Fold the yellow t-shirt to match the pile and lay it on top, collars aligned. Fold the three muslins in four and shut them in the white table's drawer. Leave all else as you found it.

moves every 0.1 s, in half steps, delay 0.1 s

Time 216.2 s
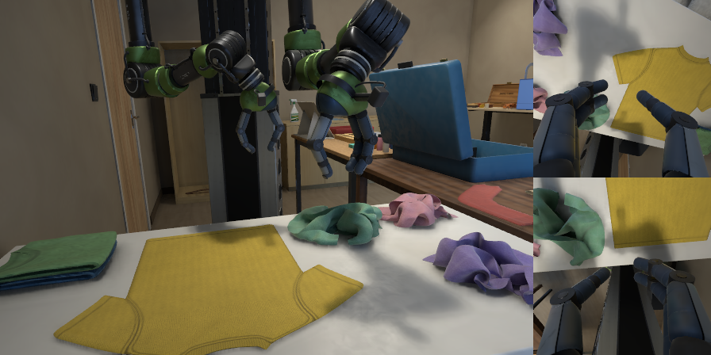C514 R494534457500600500402500479033t500474646i512524647m488524647e410489507 L529534387500600500411500455040t500529645i512472646m488472646e523489478

R499500502
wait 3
L498498504
hold
hold
L498498504
hold
hold
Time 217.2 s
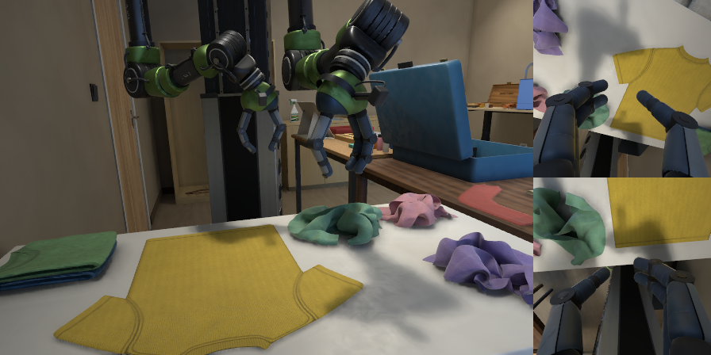C514 R494534457500600500402500479033t500474646i512524647m488524647e410489507 L529534387500600500411500454040t500529645i512472646m488472646e523489478

R499502502 L498500504
R499510502e501512498 L499510502e500512500
R499524502e501526498 L499524502e500526500
R498538504e501542498 L499538502e501542498
R499550502e500548500 L499550502e500548500
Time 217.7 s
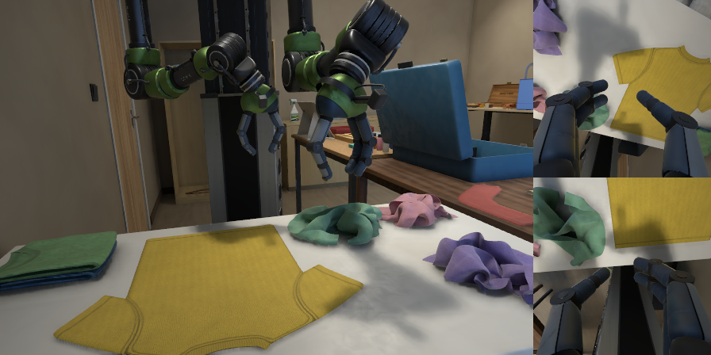C514 R494536457500600500402500479033t500474646i512524647m488524647e410491507 L529536387500600500411500454040t500529645i512472646m488472646e523491478

R499562502e500550500 L499560502e499550502
R499558502e500550500 L498558504e499550502
R498554504e500550500 L498552504e499550502
R498548504e500550500 L499548502e500550500
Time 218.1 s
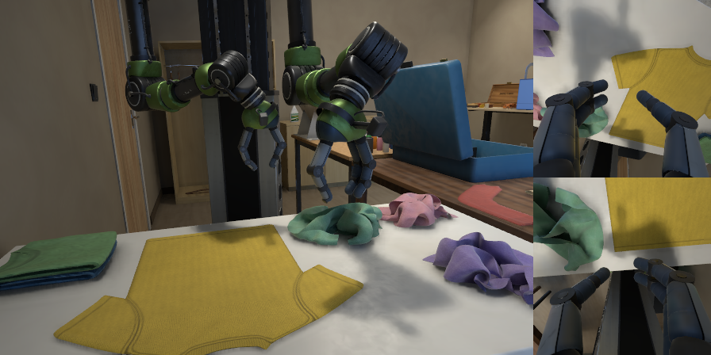C514 R494546457500600500402500479033t500474646i512524647m488524647e410499507 L529546387500600500411500454040t500529645i512472646m488472646e523499478

R498550504e500550500 L499548502e500550500
R499550502e501550498 L499548502e500550500
R499550502e501550498 L499548502e500550500
R499548502e501550498 L499548502e500550500
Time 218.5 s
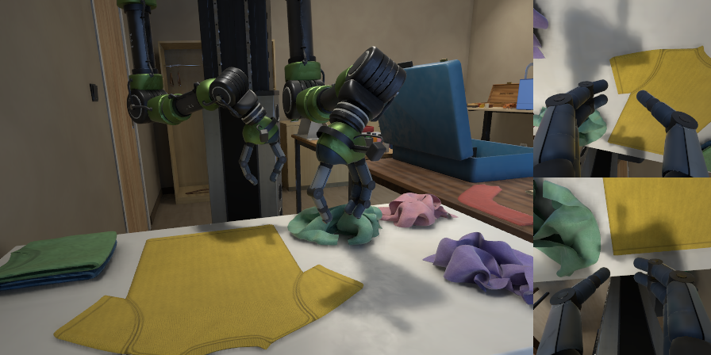C514 R494555457500600500402500479033t500474646i512524647m488524647e410508507 L529555387500600500411500454040t500529645i512472646m488472646e523508478

R499546502e501550498 L499546502e500550500
R499546502e501550498 L499548502e500550500
R499546502e501550498 L499546502e500550500
R498548504e500550500 L499548502e500550500
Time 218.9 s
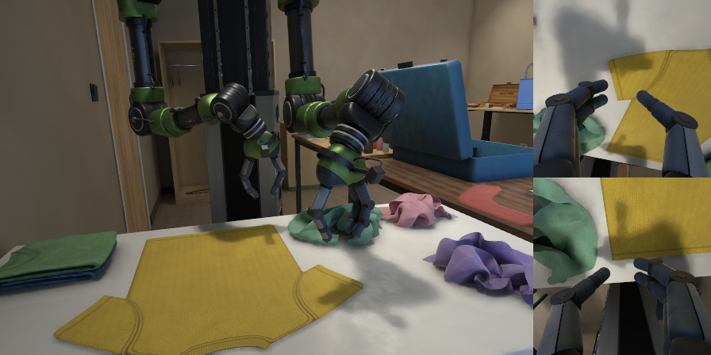C514 R494564457500600500402500479033t500474646i512524647m488524647e410517507 L529564387500600500411500454040t500529645i512472646m488472646e523517478

R498548504e500550500 L499546502e500550500
R499542502e501550498 L499540502e500550500
R499530502e504542497 L498528504e501542498
hold
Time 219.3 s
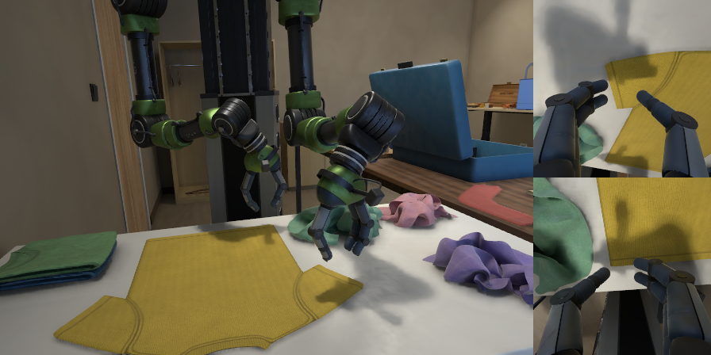C514 R494573457500600500402500479033t500474646i512524647m488524647e410526507 L529572387500600500411500454040t500529645i512472646m488472646e523526478

L499504502
hold
hold
hold
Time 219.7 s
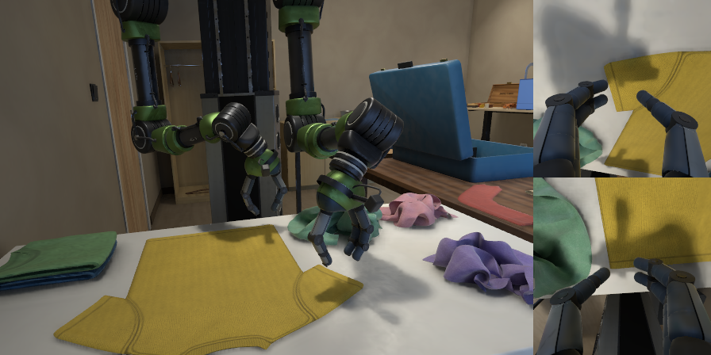C514 R494574457500600500402500479033t500474646i512524647m488524647e410530507 L529574387500600500411500454040t500529645i512472646m488472646e523529478

hold
R497514501 L499512502500496500500
R497526501 L497524501500490500500
R496536500 L496534503500488500500
R496536500500498500500 L495536502500486500500
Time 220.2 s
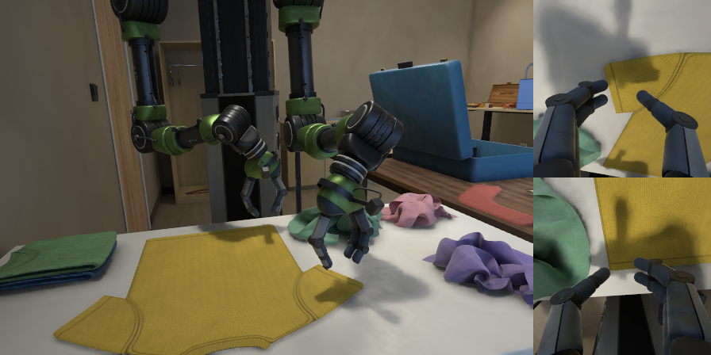C514 R494576457500600500402500479033t500474646i512524647m488524647e409530507 L529576387500600500412500452040t500529645i512472646m488472646e523529479

R494536499 L495538502498486499500
R493536501 L496534500498488499500
R496524500500500500500 L497524501498492499500
R497512501
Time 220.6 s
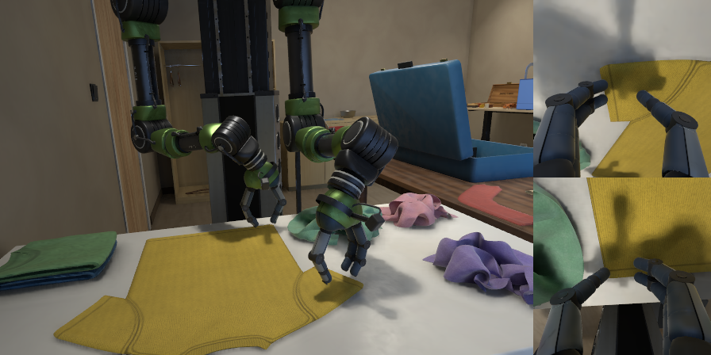C514 R493583456500600500402500478033t500474646i512524647m488524647e409529507 L528583387500600500417500445040t500529645i512472646m488472646e522529480

R499502502
L498498504500500500500
hold
L499498502
R499502502 L499502502
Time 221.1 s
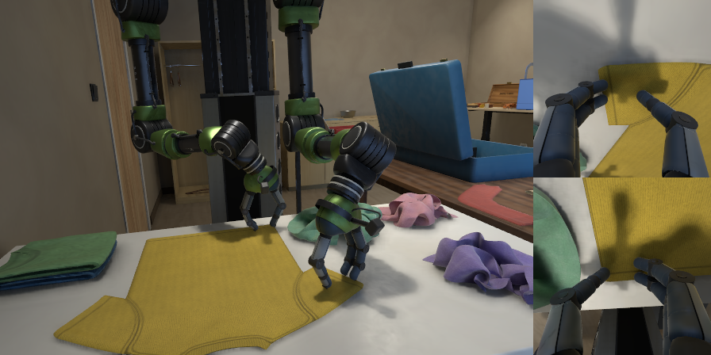C514 R493585456500600500402500478033t500474646i512524647m488524647e409529508 L528584387500600500417500444040t500529645i512472646m488472646e522530481

R499504502 L499504502
R499506502 L499506502
R499506502 L499506502
R499506502 L499506502
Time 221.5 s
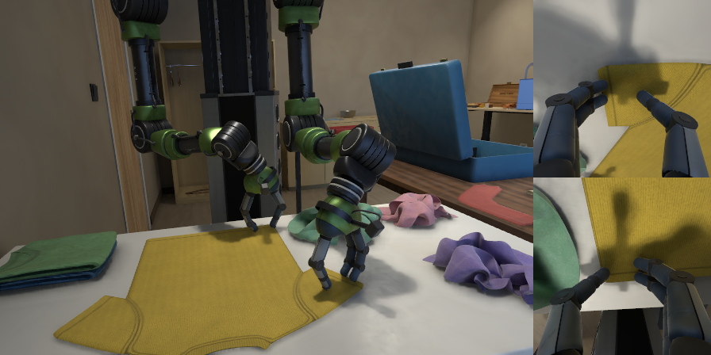C514 R493585456500600500402500478033t500474646i512524647m488524647e409529508 L528585387500600500417500444040t500529645i512472646m488472646e522530481

R499506502 L499504502
R499506502 L499504502
R499506502 L499506502
hold
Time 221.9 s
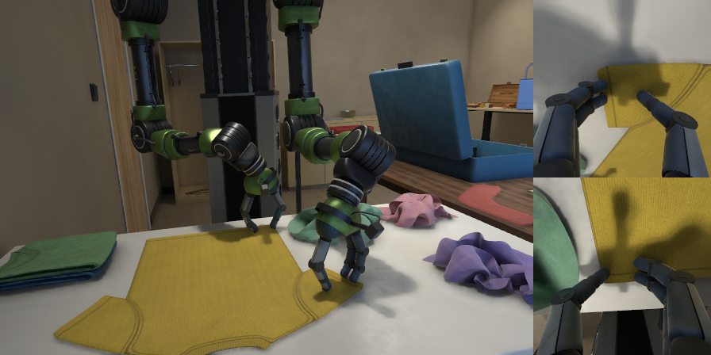C514 R493586456500600500402500478032t500475646i512524646m488524646e409529508 L528586387500600500417500444040t500529645i512472646m488472646e522529481

hold
Rt500505499i500496500m500496500 Lt500496500i500504500m500503500
R497506501t500506500 L496504500m500504500
R493504501i500496500m500496500 L493504496t500496500i500504500
R491504500t500504500i500496500m500496500 L491504495t500496500i500504500m500504500
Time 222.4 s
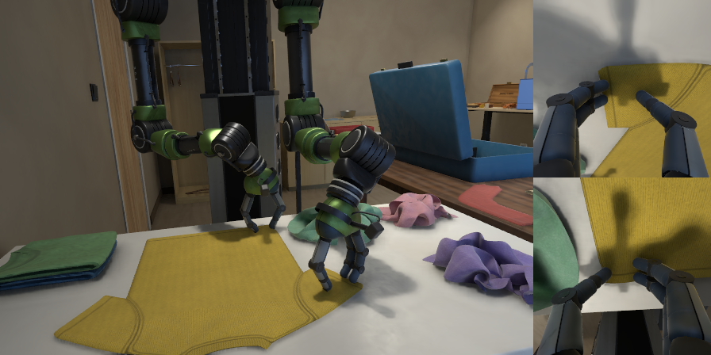C514 R493586456500600500402500478027t500478645i512522646m488522646e409529507 L528586387500600500417500444036t500527645i512474646m488474646e522529481

R491504500t500505500i500496500m500496500 L491504495t500496500i500504500m500504500
R491504500t500505500i500496501m500496501 L491504495t500496500i500504500
R489504499t500505500i500496501m500496501 L489504495t500496501i500504501m500504501
R488504501t500505500i500496500m500496500 L489504495t500497501i500504501
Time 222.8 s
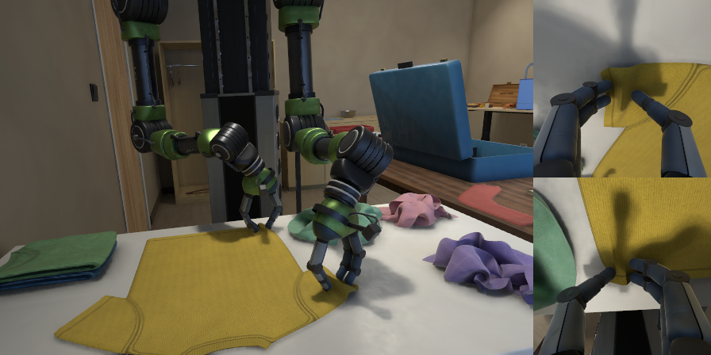C514 R491586456500600500402500478017t500483645i512518646m488517646e408529508 L526586386500600500417500444026t500521645i512478646m488477646e522529480

R489506499t500505500i500495500m500496500 L489504495t500496500i500504500m500504500
R493506501t500505500i500496500m500496500 Lt500495500i500505500m500505500
Rt500505500i500496501m500496501 Lt500496500i500505500m500505500
Rt500505500i500496500 Lt500496500i500505500m500504500
